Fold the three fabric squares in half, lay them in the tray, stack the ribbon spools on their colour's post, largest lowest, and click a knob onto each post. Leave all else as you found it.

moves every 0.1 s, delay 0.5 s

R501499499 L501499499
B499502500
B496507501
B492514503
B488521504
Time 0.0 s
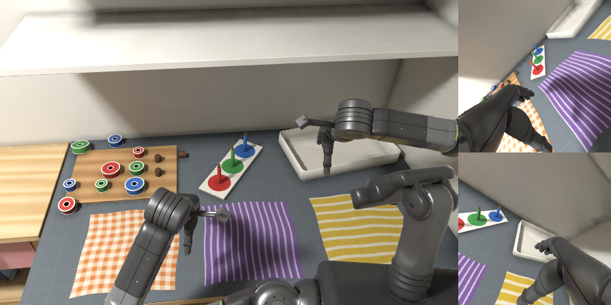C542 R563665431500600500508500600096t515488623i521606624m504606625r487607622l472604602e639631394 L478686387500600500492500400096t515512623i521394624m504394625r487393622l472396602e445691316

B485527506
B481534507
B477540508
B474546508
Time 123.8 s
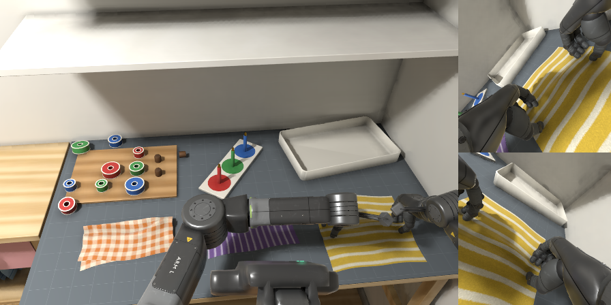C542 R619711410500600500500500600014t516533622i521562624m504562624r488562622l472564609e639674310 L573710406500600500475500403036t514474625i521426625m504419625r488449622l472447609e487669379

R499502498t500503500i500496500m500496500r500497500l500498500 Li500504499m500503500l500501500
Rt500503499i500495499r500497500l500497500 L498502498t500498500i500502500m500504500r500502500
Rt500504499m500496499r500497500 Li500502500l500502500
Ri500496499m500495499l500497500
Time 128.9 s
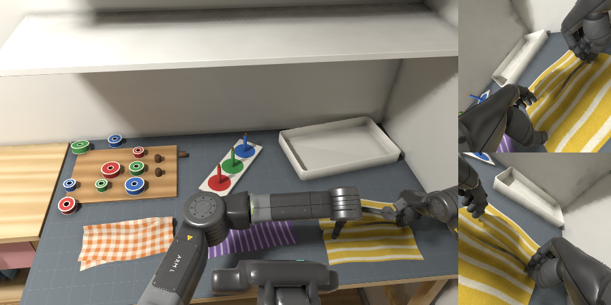C542 R619706409500600500500500600000t516539623i521552625m504550625r488547622l473549609e639672310 L573706406500600500476500403066t515494624i521413625m504413625r487413622l472412610e487667379

L498498501500499500500
L498498501
hold
L499498500
hold
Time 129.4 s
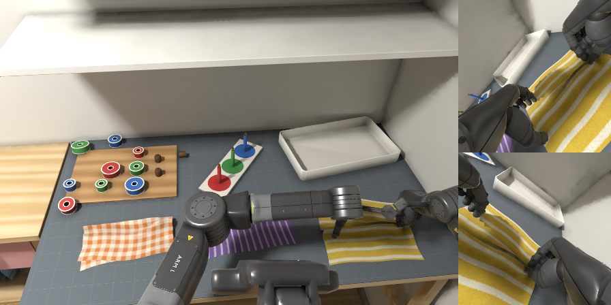C542 R619706409500600500500500600000t516539623i521552625m504550625r488547622l473549609e639672310 L573705407500600500477500403066t515494624i521413625m504412625r487413622l473414610e488667379

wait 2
L499501500
L500504501500499499500
L500508503
L500511503
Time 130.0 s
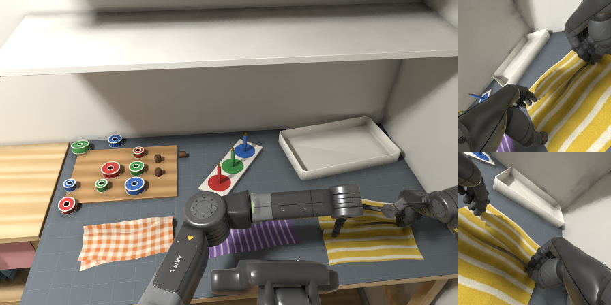C542 R619706409500600500500500600000t516539623i521552625m504550625r488547622l473549609e639672310 L573705408500600500478500402066t515494624i521413625m504412625r487413622l473414610e488667378

L500509503
L500506502
hold
hold
L499499499
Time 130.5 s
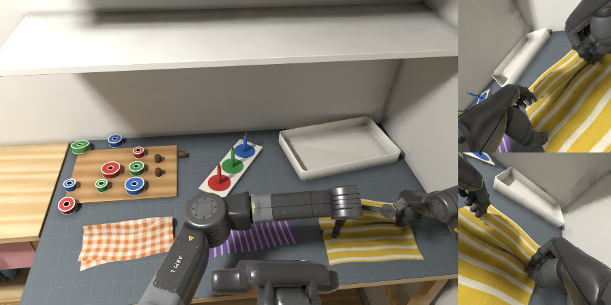C542 R619706409500600500500500600000t516539623i521552625m504550625r488547622l473549609e639672310 L573708409500600500479500402066t515494624i521413625m504412625r487413622l473414610e488668379

hold
hold
L499500499
L499501499
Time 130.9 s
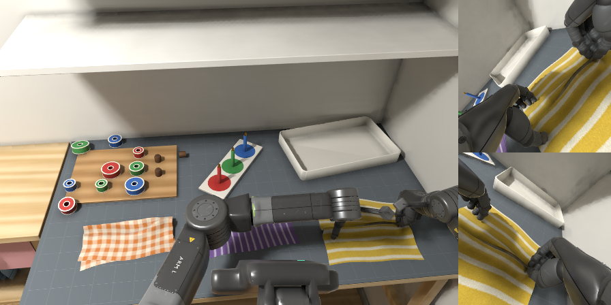C542 R619706409500600500500500600000t516539623i521552625m504550625r488547622l473549609e639672310 L573710409500600500479500402066t515494624i521413625m504412625r487413622l473414610e488669379

L499502499
L499503499
L499503499
L499504499
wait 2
Lt500495500i500506500m500505500r500504500l499500499
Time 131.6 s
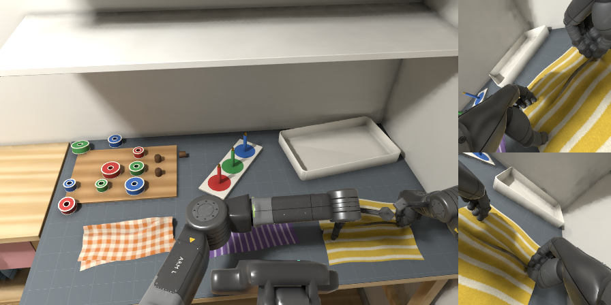C542 R619706409500600500500500600000t516539623i521552625m504550625r488547622l473549609e639672310 L573710409500600500479500402066t515494624i521413625m504413625r487413622l473414610e488670379

L498503499l499500499
Li500506500r500504500l499499499
L498502499i500505500r500505500
Li500505500r500505500l499497498
Lt500495500i500505500m500505500r500505500l499496498
Lt500494500i500505500r500505500l499492498
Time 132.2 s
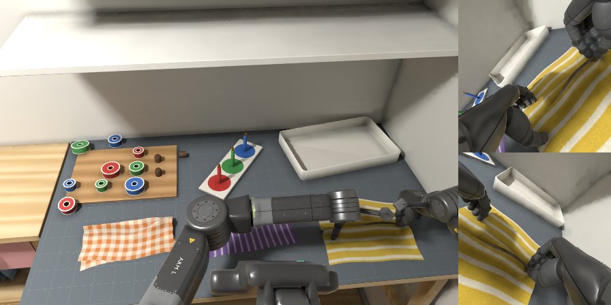C542 R619706409500600500500500600000t516539623i521552625m504550625r488547622l473549609e639672310 L574711409501600500479500402065t515494624i521416625m504413625r487415622l473416611e488670379

Li500505500m500505500r500506500
Lt500494500i500505500m500505500r500506500
Lt500494500m500505500r500506500
Li500505500m500505500r500506500
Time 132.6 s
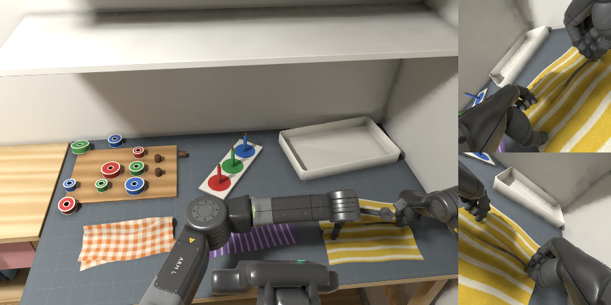C542 R619706409500600500500500600000t516539623i521552625m504550625r488547622l473549609e639672310 L574710409501600500479500402061t515493624i521419625m504414625r488421622l473417611e488670379

Lt500494500m500505500r500506500
Li499501500m500505500r500506500
Lt500495500m500504500r500506500
Lt500495500m500505500r500506500
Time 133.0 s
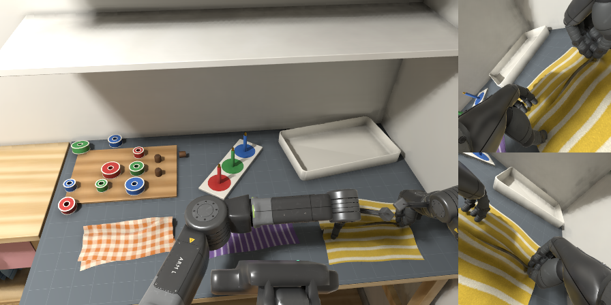C542 R619706409500600500500500600000t516539623i521552625m504550625r488547622l473549609e639672310 L573710409501600500479500402056t515490624i521420625m504418625r488428622l472410609e488670379

Lt501495500i500501500r500506499
Lt501494500m500505500r500506499
L498503499m500502500r500506500
Lt500494500m500501500
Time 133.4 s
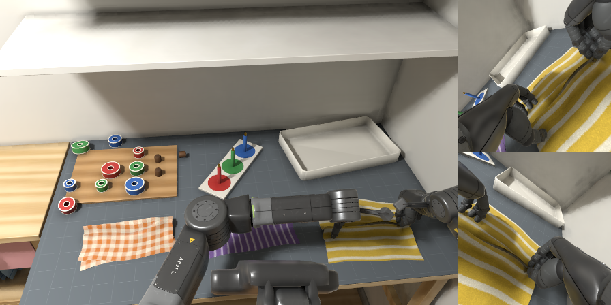C542 R619706409500600500500500600000t516539623i521552625m504550625r488547622l473549609e639672310 L574710409501600500479500402051t515488624i521420626m504424625r488436622l472409609e488670379

Lt500494500r500505500
Lt500494500m500501500r500506500
Lt500493500m500501500r500505500
L498502500t501495500i500502500r499489501
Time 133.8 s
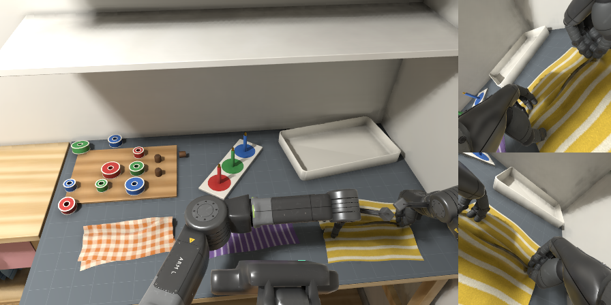C542 R619706409500600500500500600000t516539623i521552625m504550625r488547622l473549609e639672310 L574710409501600500479500402048t515486625i521420626m504425625r488443621l472410609e488670379

Lt501489498i500505499m500504499r500478500
Lt501484497i500508499m500505499
Lt501483497i500508499m500506499r500490499l501501500
L499502499t501489498i500507500m500506500r500499499
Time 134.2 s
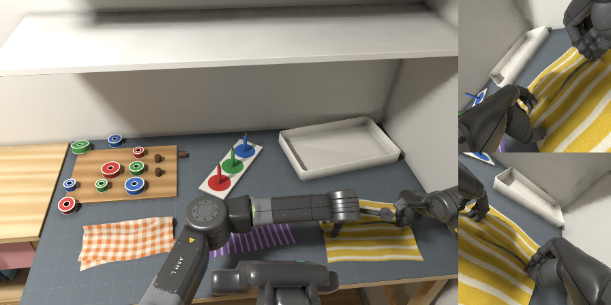C542 R619706409500600500500500600000t516539623i521552625m504550625r488547622l473549609e639672310 L574710409501600500479500402048t515485625i521420626m504424625r488450622l472409609e488670379

Lt500493499i500507500m500505500r500502500l500501500
Li499508499m500505499r500503500l500502500
Lt500496499i499509498m500505499r500504500
L498503498t500496499m500504499r500504500
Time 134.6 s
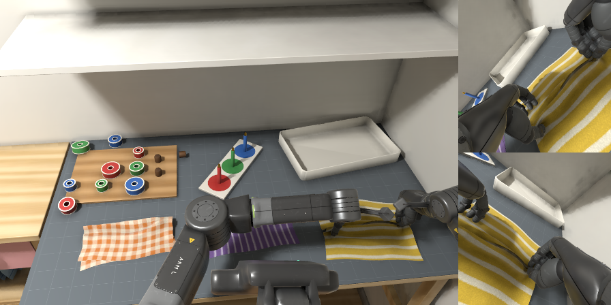C542 R619706409500600500500500600000t516539623i521552625m504550625r488547622l473549609e639672310 L574711409501600500479500402033t515473623i521425625m504426625r487430622l472409609e488670379

Li500507499m500503500l500501500
Li500507499r500502500
L498503498t500498500m500502500l500501500
Li500507499r500502500l500501500
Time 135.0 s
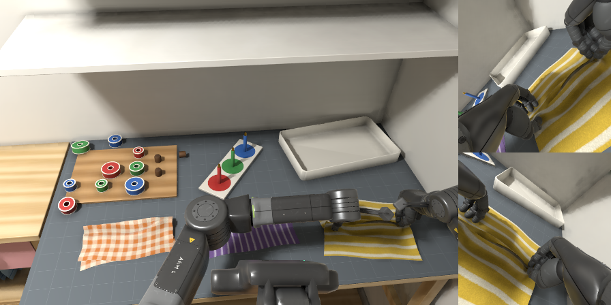C542 R619706409500600500500500600000t516539623i521552625m504550625r488547622l473549609e639672310 L574710410501600501479501402019t516465622i521428625m504433624r487432622l473412609e488670379

Li500507499l500501500
Lt500498500i500508499m500501500l500501500
Lm500502500r500501500l500501500
Li500508499r500501500l500501500
Lt500498500i500509499m500502500r500502500l500501500
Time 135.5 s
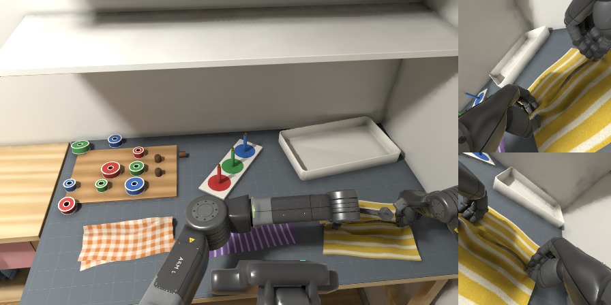C542 R619706409500600500500500600000t516539623i521552625m504550625r488547622l473549609e639672310 L574711410501600501479501402011t516460621i521431625m504437624r487437622l472415609e488670379

L499503497t500498499l500501500
Lt500498499i500509498m500502500r500502500l500501500
L499503497t500498499i499510498r500502500l500501500
Lt500499500l500501500
hold
L498502497t500499500m500501500r500501500l500501500
Lm500502500
L498503497l500501500
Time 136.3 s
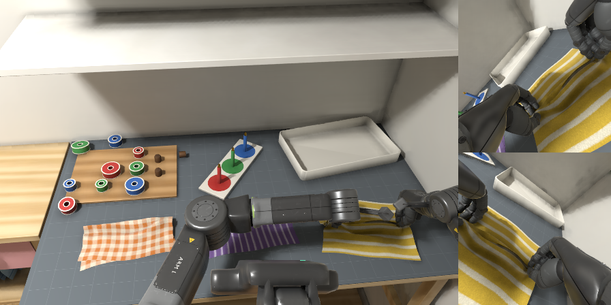C542 R619706409500600500500500600000t516539623i521552625m504550625r488547622l473549609e639672310 L574710410501600501479501402005t516457620i521433625m504441624r488440622l472417609e488670379

Lt500498500i500506499r500501500l500501500
hold
Li500507498m500502499r500501500l500501500
Lt500498499r500502500
Li500507498l500501500
Ll500501500
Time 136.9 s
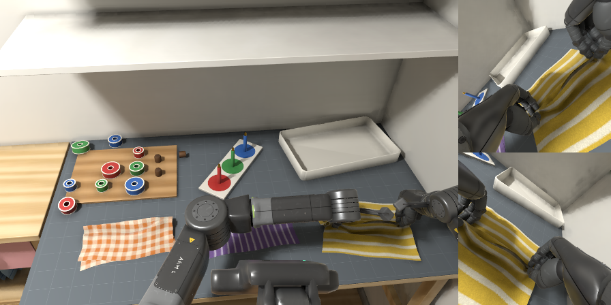C542 R619706409500600500500500600000t516539623i521552625m504550625r488547622l473549609e639672310 L574711410501600501479501402000t517455621i521437625m504442624r488443622l472419609e488670379

hold
Ll500501500
L499502497
L499501496l500501500
L499499496l500501500
L499497496
L499495497l501501500
L499493497l501502500
R499497499 L499493497
L499493498l500501500
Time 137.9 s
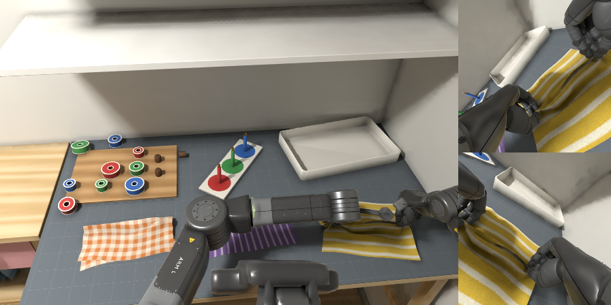C542 R619706409500600500500500600000t516539623i521552625m504550625r488547622l473549609e639672310 L573711409501600500479500402000t517455620i521439624m504443624r488444622l472421609e488670379

L499493499l500501500
L499493499
L499495499
L498496499l500501500
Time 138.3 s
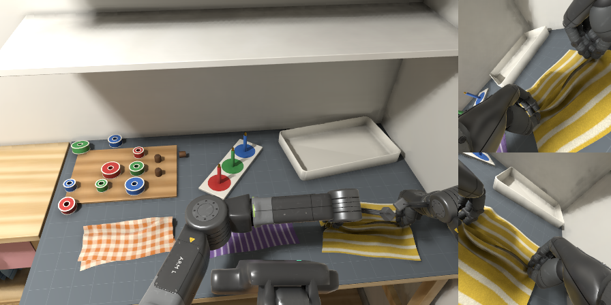C542 R619706409500600500500500600000t516539623i521552625m504550625r488547622l473549609e639672310 L574709408500600500479500402000t517455621i521440624m504443624r488444622l473423609e488669379

hold
Li500504499
Ll500501500
Lm500502500
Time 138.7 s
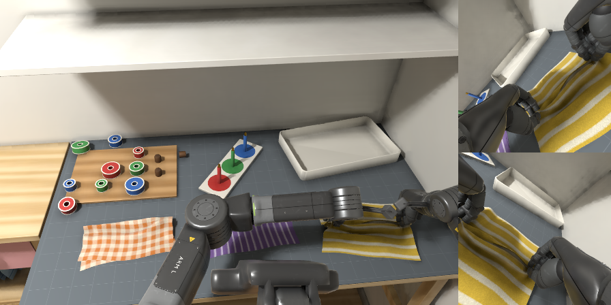C542 R619705409500600500500500600000t516539623i521552625m504550625r488547622l473549609e639672310 L574707408500600500479500402000t517455621i521440624m504443624r488444622l473424609e489668378

hold
R498497499 L499498498l500501500
R498495498 L499495497i500504499
R497491497 L498491495t500497499
R497488495 L498488493l500501500
R497486494 L497486492501500499500t500496499
R497486493 L497486492r500501500
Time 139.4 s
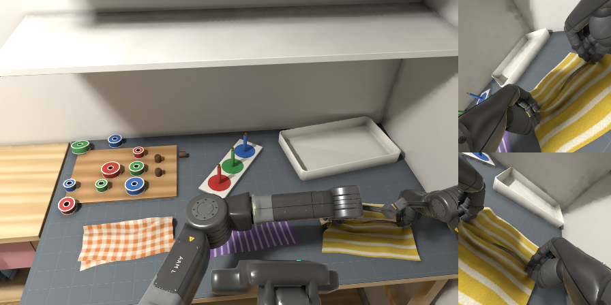C542 R619705409500600500500500600000t516539623i521552625m504550625r488547622l473549609e639672310 L573706408500600500479500402000t517456621i521441624m504444624r488444622l472426609e489668378

R497486493 L497486492l500501500
R497485494 L497486492i500505499
R497485494 L497485491m500502500
R497485494 L497485491m500502499l500501500
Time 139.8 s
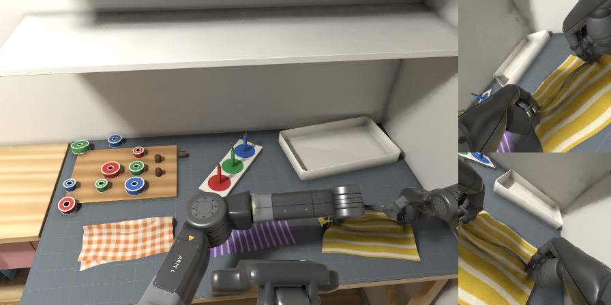C542 R618702407500600500500500600000t516539623i521552625m504550625r488547622l473549609e639671309 L573703406501600500479500402000t517456621i521441625m504444624r488444622l472427609e488666378

R497485493 L497485491t500495499i499505498m500503499r500501500
R497485493 L497485491
R497486493 L498485491l500501500e500491498
R497486493 L498486491t500494498i500506498r500501500e500491498
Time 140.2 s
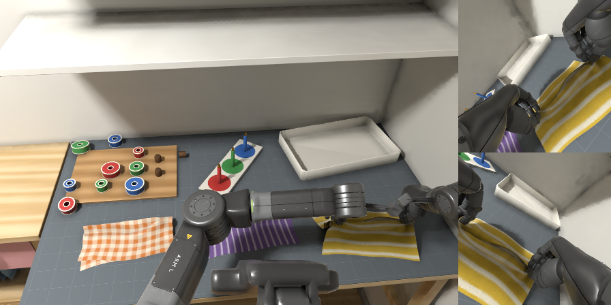C542 R618697405500600500500500600000t516539623i521552625m504550625r488547622l473549609e639669308 L572698403501600501479501402000t517456621i521441625m504444625r488445622l472427609e488664378

R497486493 L497486492e501491498
R497485493 L497485492l501501500
R497486493 L497485491m500503499
R497486493 L498486491
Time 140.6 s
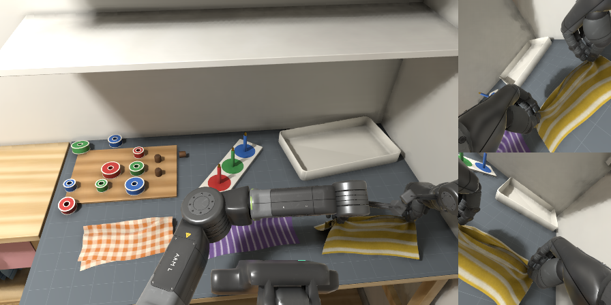C542 R617692403500600500500500600000t516539623i521552625m504550625r488547622l473549609e640667307 L572693400501600501479501402000t517456622i521441625m504445624r488446622l472428609e488661378

R497486493 L498486491
R498485492 L498486491
R498486492 L497485491i500507498
R498486492 L497485491e500487496
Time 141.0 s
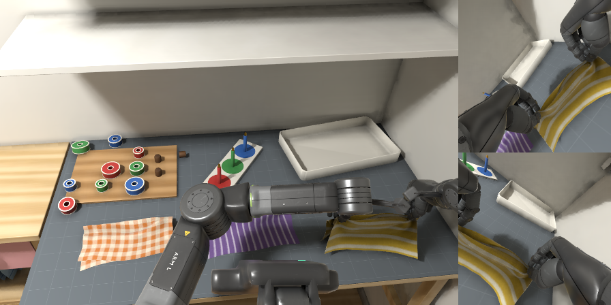C542 R616687400500600500500500600000t516539623i521552625m504550625r488547622l473549609e640666306 L571688397501600501479501402000t517455622i521441625m504445624r488447622l473429609e488658377

R497486492 L497485491e499483495
R497486492 L497486491e499484495
R497488493 L498488492r500501500e501486495
R498490495 L498490494e500489496
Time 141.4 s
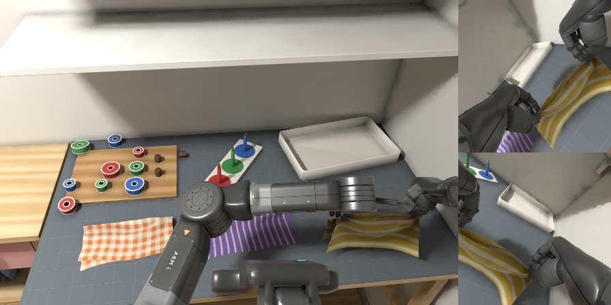C542 R616682398500600500500500600000t516539623i521552625m504550625r488547622l473549609e640664305 L571683394501600501479501402000t517456622i521441625m504446624r488447621l473429609e488655376

R499493497 L499493497e499492497
hold
hold
hold
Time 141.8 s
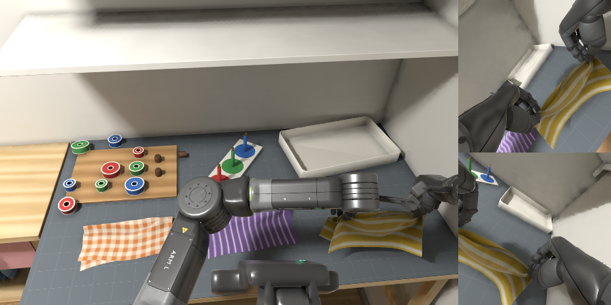C542 R615678395500600500500500600000t516539623i521552625m504550625r488547622l473549609e640662304 L570678391501600501479501402000t517456622i522441625m504446624r488447621l473429609e487649374

hold
R498499499
hold
hold
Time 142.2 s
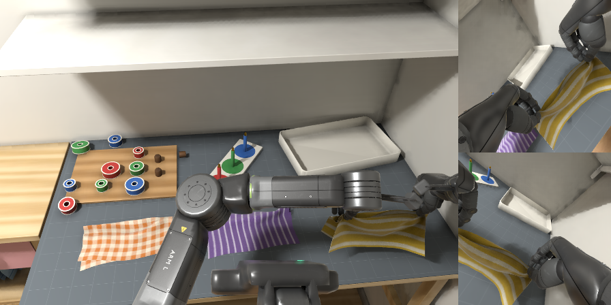C542 R615676395500600500500500600000t516539623i521552625m504550625r488547622l473549609e640662304 L570677390501600501479501402000t517456622i522441625m504446624r488448621l473430609e487647374

hold
R499502500 L498502500
R498505502 L498506502
R498510504 L498511505
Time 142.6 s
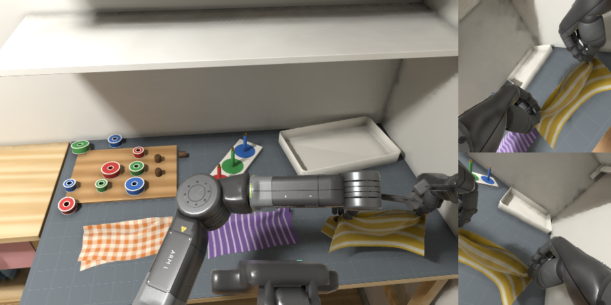C542 R615676395500600500500500600000t516539623i521552625m504550625r488547622l473549609e640662304 L570676390501600501479501402000t517456622i522441625m504446624r488448621l473430609e487647374

R498513507 L498513507
R498515508 L497514508
R498514509 L497514509
R497513510 L497514510
R497512511 L497513512
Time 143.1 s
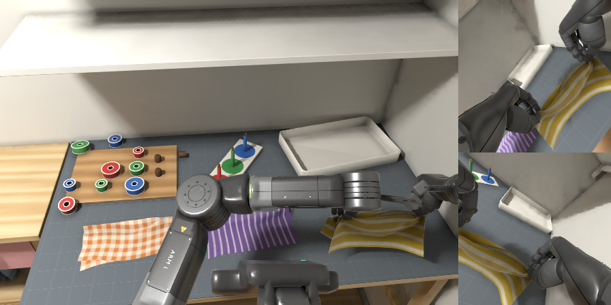C542 R615678395500600500500500600000t516539623i521552625m504550625r488547622l473549609e640662304 L570678391501600501479501402000t517456622i522441625m504446624r488448621l473430609e487648374

R497512512 L497512513
R497512513e495502510 L497512513
R497511513e495501509 L497511513
R497510513 L497510513
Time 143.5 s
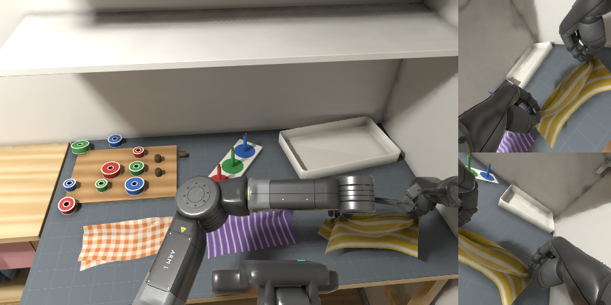C542 R615684399500600500500500600000t516539623i521552625m504550625r488547622l473549609e640665306 L570684394501600501479501402000t517456622i522441625m504446624r488448621l473430609e486652376

R497510513 L496510513
R497510515 L497510514
R497509514 L497509515
R497509514 L497510514
